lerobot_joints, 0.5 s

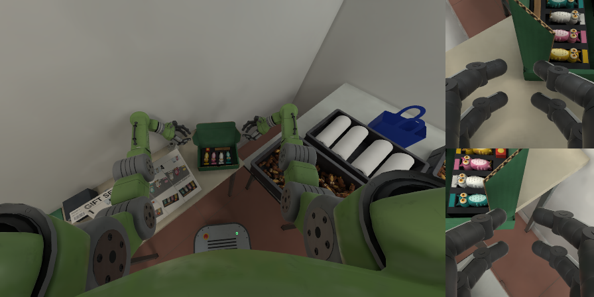R joints 18 29 31 22 80 -110 14, 631 -191 954, 12 70 -70, 99 -5 12, 23, tips 19 -19 146, 18 20 147, -18 20 147, -18 -20 146. L joints 14 28 33 21 79 -108 15, 633 157 953, 10 -70 -71, -99 -3 -11, 24, tips 19 20 147, 18 -20 147, -18 -20 147, -18 20 147. Torso joints 823. Base. Head -5 58. Camera 105 -6 1655, 52 -5 -85, -9 -100 0
{"right_j1.pos": 18.2, "right_j2.pos": 29.3, "right_j3.pos": 30.9, "right_j4.pos": 21.9, "right_j5.pos": 80.3, "right_j6.pos": -109.7, "right_j7.pos": 14.3, "right_grip.pos": 19, "right_thumb_x.pos": 18.8, "right_thumb_y.pos": -19.4, "right_thumb_z.pos": 146.4, "right_index_x.pos": 18.4, "right_index_y.pos": 20.0, "right_index_z.pos": 146.7, "right_middle_x.pos": -18.4, "right_middle_y.pos": 20.0, "right_middle_z.pos": 146.5, "right_ring_x.pos": -18.4, "right_ring_y.pos": -19.8, "right_ring_z.pos": 146.4, "left_j1.pos": 14.5, "left_j2.pos": 27.8, "left_j3.pos": 33.2, "left_j4.pos": 21.3, "left_j5.pos": 79.0, "left_j6.pos": -107.7, "left_j7.pos": 15.2, "left_grip.pos": 19, "left_thumb_x.pos": 18.5, "left_thumb_y.pos": 20.0, "left_thumb_z.pos": 146.8, "left_index_x.pos": 18.4, "left_index_y.pos": -20.0, "left_index_z.pos": 146.6, "left_middle_x.pos": -18.4, "left_middle_y.pos": -19.7, "left_middle_z.pos": 146.8, "left_ring_x.pos": -18.4, "left_ring_y.pos": 19.9, "left_ring_z.pos": 146.8, "t1.pos": 823.2, "forward.pos": 0.0, "left.pos": 0.0, "turn_left.pos": 0.0, "pan.pos": -5.0, "tilt.pos": 58.0}

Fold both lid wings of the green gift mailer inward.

{"right_j1.pos": 13.5, "right_j2.pos": 24.0, "right_j3.pos": 35.4, "right_j4.pos": 24.7, "right_j5.pos": 79.2, "right_j6.pos": -107.2, "right_j7.pos": 17.5, "right_grip.pos": 19, "right_thumb_x.pos": 18.8, "right_thumb_y.pos": -19.5, "right_thumb_z.pos": 146.4, "right_index_x.pos": 18.4, "right_index_y.pos": 20.4, "right_index_z.pos": 146.2, "right_middle_x.pos": -18.4, "right_middle_y.pos": 19.7, "right_middle_z.pos": 146.8, "right_ring_x.pos": -18.4, "right_ring_y.pos": -20.2, "right_ring_z.pos": 146.2, "left_j1.pos": 9.8, "left_j2.pos": 23.3, "left_j3.pos": 36.9, "left_j4.pos": 23.7, "left_j5.pos": 77.8, "left_j6.pos": -104.6, "left_j7.pos": 18.1, "left_grip.pos": 19, "left_thumb_x.pos": 18.5, "left_thumb_y.pos": 20.5, "left_thumb_z.pos": 146.4, "left_index_x.pos": 18.4, "left_index_y.pos": -20.4, "left_index_z.pos": 146.8, "left_middle_x.pos": -18.4, "left_middle_y.pos": -19.8, "left_middle_z.pos": 147.0, "left_ring_x.pos": -18.4, "left_ring_y.pos": 20.0, "left_ring_z.pos": 147.0, "t1.pos": 823.1, "forward.pos": -0.1, "left.pos": 0.0, "turn_left.pos": 0.0, "pan.pos": -5.0, "tilt.pos": 58.0}
